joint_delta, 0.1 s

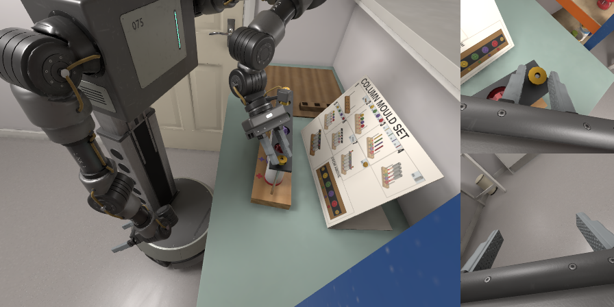R joints -2 6 -22 34 -68 -106 80, 15 -327 587, -71 -60 -37, -47 79 -39, 110. L joints 105 -2 -112 118 -59 -47 -6, 511 -71 1061, 65 -40 -64, -53 -85 0, 34. Torso joints 803. Base. Camera 541 -473 1487, -26 62 -74, 91 42 2

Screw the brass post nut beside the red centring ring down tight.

R500500499500500501500500 L509500506503493509507500 B500500500
